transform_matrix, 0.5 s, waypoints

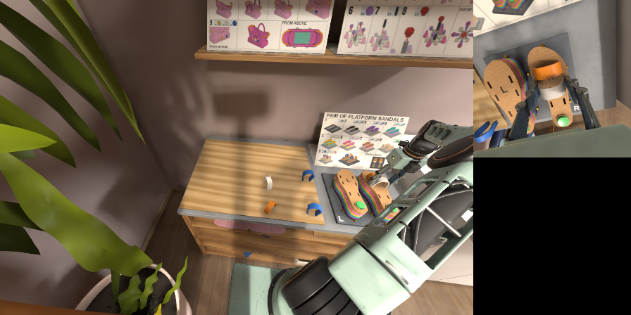R 504 -456 112, 0 1 -100, 0 -100 -1, 60. Base. Camera 1 144 714, 69 8 -72, 12 -99 0
matrix: 1.000 -0.004 0.003 0.504 -0.004 -1.000 0.012 -0.456 0.003 -0.012 -1.000 0.112; gripper: 0.060
base: 0.000 0.000 0.000

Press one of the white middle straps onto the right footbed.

matrix: 1.000 -0.005 0.001 0.503 -0.005 -1.000 0.015 -0.456 0.001 -0.015 -1.000 0.113; gripper: 0.080
